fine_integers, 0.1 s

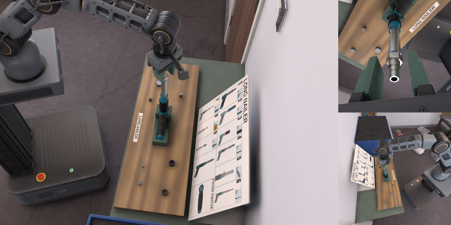R 533 -286 306, 0 1 -100, -88 -47 0, 36. Camera 356 -950 1132, 16 52 -84, 97 -26 2
53342,-28569,30580,-26840,16175,118,3581

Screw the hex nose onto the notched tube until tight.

53341,-28572,30379,-26837,16175,101,3581
